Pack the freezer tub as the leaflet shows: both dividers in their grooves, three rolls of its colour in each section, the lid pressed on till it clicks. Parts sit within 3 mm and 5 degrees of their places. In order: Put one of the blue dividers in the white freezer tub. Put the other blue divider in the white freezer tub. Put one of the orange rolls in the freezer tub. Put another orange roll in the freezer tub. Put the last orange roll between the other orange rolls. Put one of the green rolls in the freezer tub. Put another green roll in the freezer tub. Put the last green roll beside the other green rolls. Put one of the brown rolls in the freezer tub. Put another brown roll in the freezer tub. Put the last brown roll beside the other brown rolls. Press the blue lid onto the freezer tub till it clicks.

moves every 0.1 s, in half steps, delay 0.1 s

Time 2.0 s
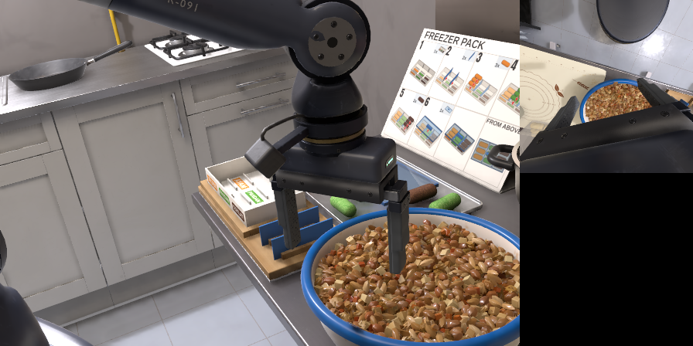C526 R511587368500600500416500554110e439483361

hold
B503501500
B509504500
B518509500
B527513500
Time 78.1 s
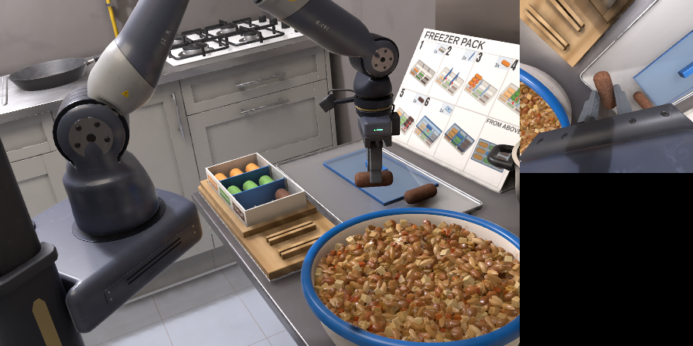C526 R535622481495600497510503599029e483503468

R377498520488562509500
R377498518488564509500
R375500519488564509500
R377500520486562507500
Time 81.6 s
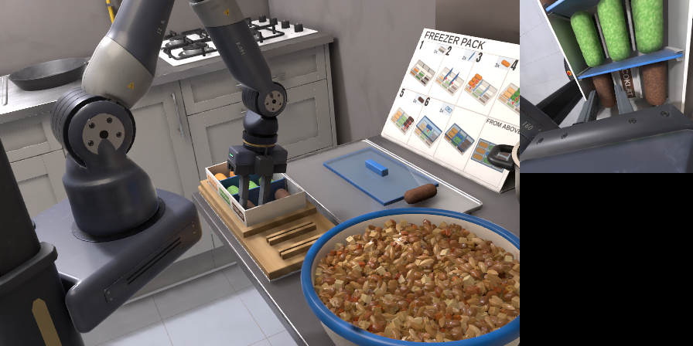C526 R477637492476596489588526539032e471500485

R532448505504488499500
R555452505508474499511
R588474508512456498500
R617494512516442496500
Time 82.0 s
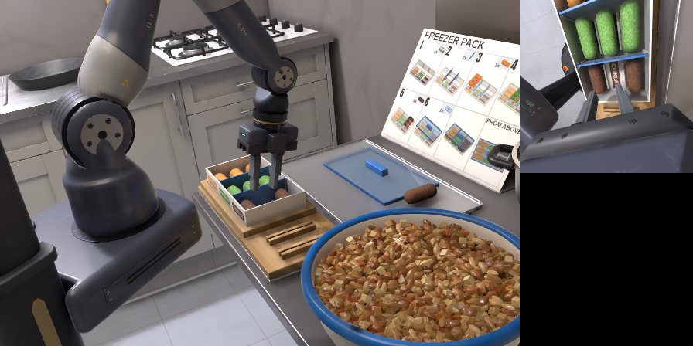C526 R486626493479597491582523553039e465494480

R629504514516434496500
R633504512515432494500
R633504512515432494500
R628504512514432493500
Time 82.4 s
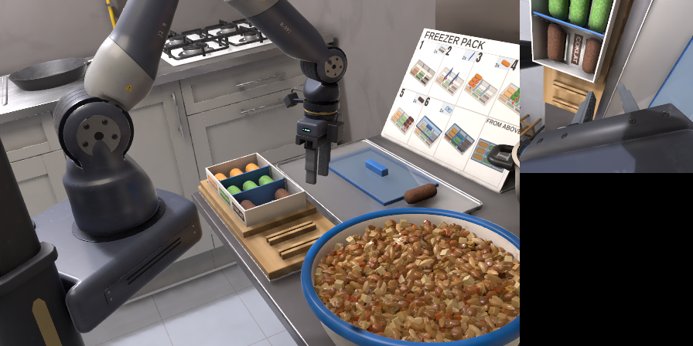C526 R515627496486599493547513588043e475500479

R631504513514432491500
R631504513512432491500
R629504514509434490500
R623504514507436491500
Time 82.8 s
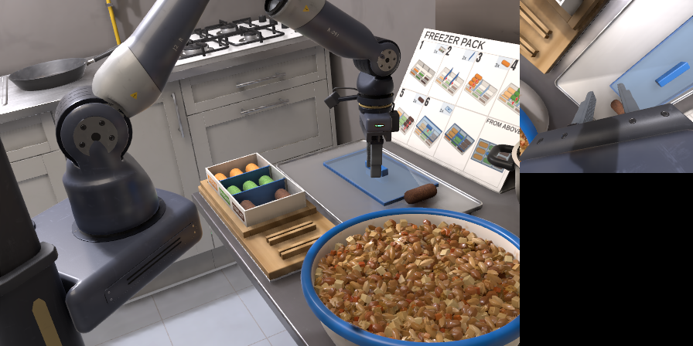C526 R544628498493600497497502600043e487511478

R600516510505448492500
R570530506504462492500
R537538503502478495500
R513540501501492497500
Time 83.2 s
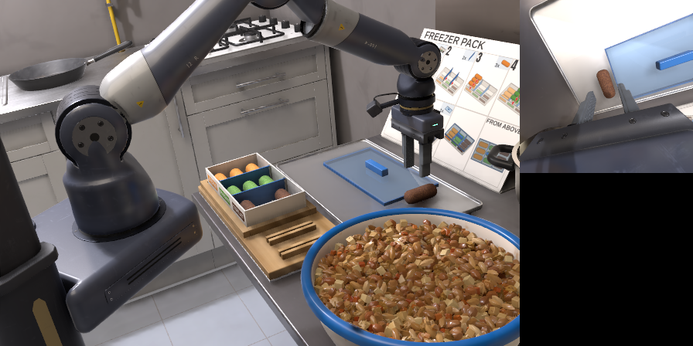C526 R564633500499600499462500593043e497525478

R503524501
hold
R498498501
hold
hold
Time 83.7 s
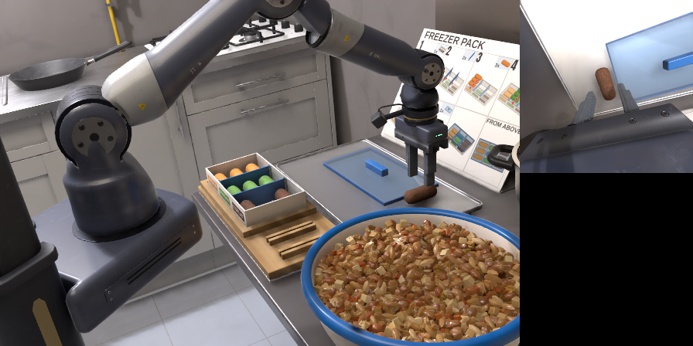C526 R565637500500600500461500592043e499529479

hold
hold
R497498499
hold
R497498499
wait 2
R499514498
R499530498
R499534498
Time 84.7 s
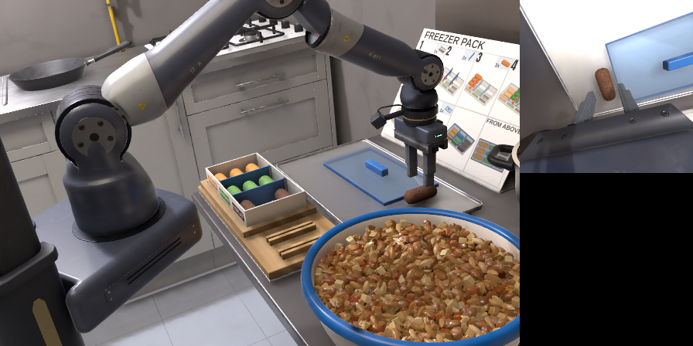C526 R565638500500600500461500592043e500530479

R499528498
R499514498
hold
hold
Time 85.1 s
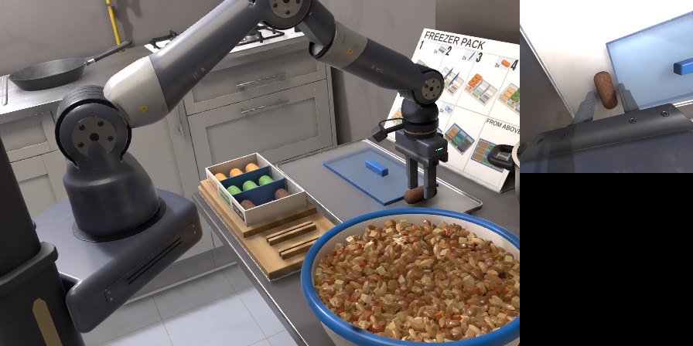C526 R565644500500600500461500592043e501534479

R497498499500500500477
hold
hold
hold
hold
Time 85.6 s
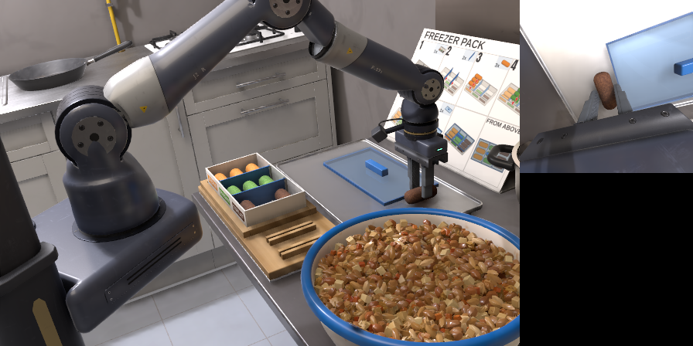C526 R565644499500600500461500592029e501533479

hold
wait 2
R498474501
R498450501
R497426499
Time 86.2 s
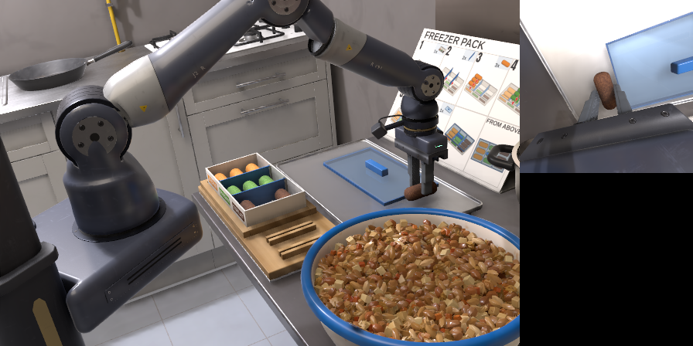C526 R565641500500600500461500592029e501532479

R489416498500494500500
R464424496500480500500
R434442495500464500500
R410468493500450500500
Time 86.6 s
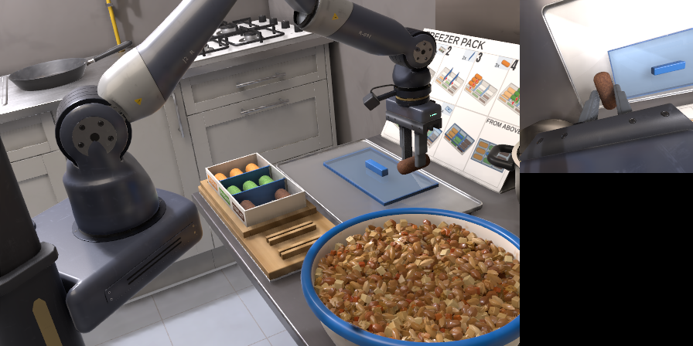C526 R557624499500600500448500585029e491516477

R395488494500442500500
R391498494501438502500
R388498491501436502500
R390498492500438500500
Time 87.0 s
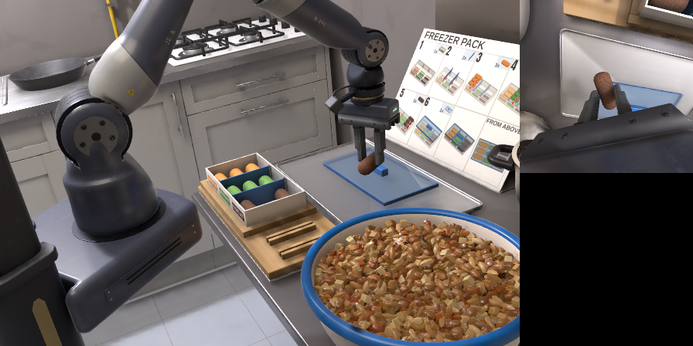C526 R537622498500600500418500558029e482505477

R388498493500436500500
R390498492500438500500
R392498491501438502500
R390498492499438503500
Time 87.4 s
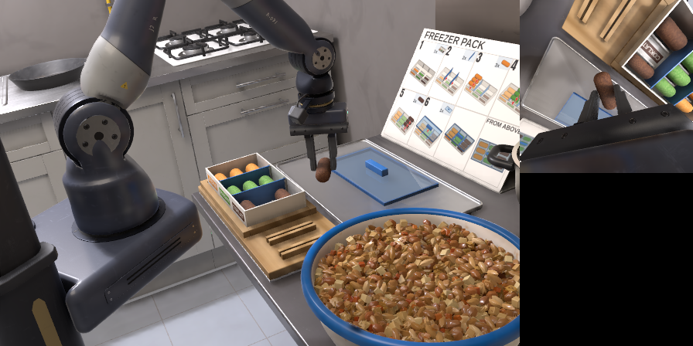C526 R512622497501600500401501513029e470495476

R393500493498440501500
R402500494500444500500
R419500494501454502500
R447508496501470502500
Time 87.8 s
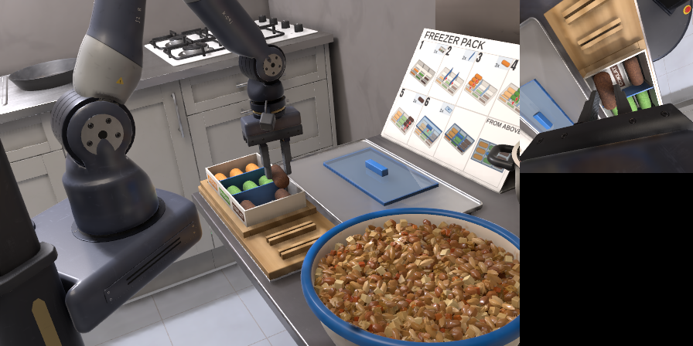C526 R490622496501600500405501469029e458489476

R475516496500484500500
R491514499
hold
hold
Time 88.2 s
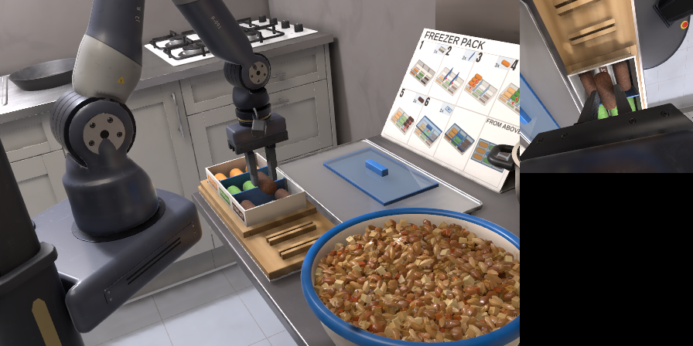C526 R485625496500600500409500459029e457489477

R499498498
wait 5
R502500499
hold
hold
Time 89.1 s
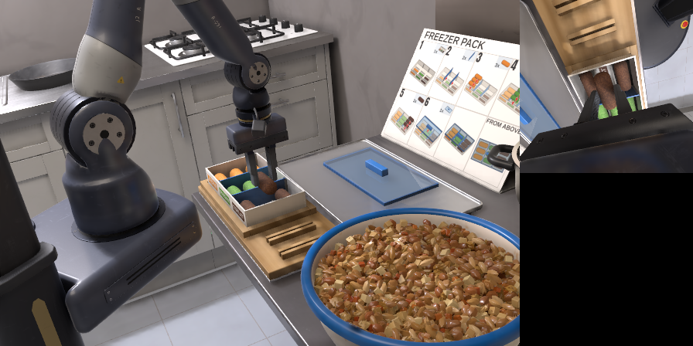C526 R485625496500600500409500459029e457489477

R500500500
hold
R500502500
R499520498
R499538498
R500542500
